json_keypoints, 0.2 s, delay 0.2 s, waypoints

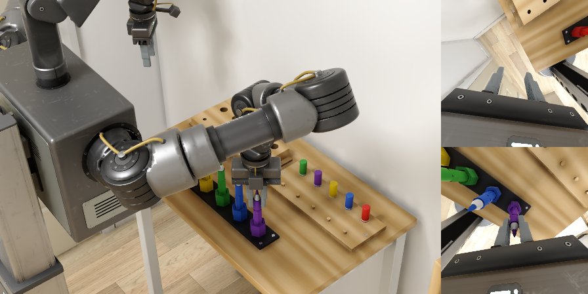R 400 -201 112, 1 0 -100, 77 -64 1, 18. L 450 336 231, 1 0 -100, -68 -73 0, 45. Base. Camera -373 -1194 1316, 44 64 -64, 80 -59 -5
{"right": {"points": [398.7, -201.2, 231.9, 385.1, -189.1, 111.7, 414.3, -213.7, 112.0]}, "left": {"points": [449.6, 336.4, 351.0, 428.3, 312.2, 230.9, 472.5, 359.7, 231.0]}, "base": [0.0, 0.0, 0.000]}

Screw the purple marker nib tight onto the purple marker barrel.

{"right": {"points": [399.0, -200.8, 231.6, 389.6, -179.6, 111.5, 409.1, -222.5, 111.7]}, "left": {"points": [450.9, 336.1, 351.2, 428.9, 311.9, 231.3, 472.9, 359.4, 231.2]}, "base": [-0.1, 0.0, 0.000]}
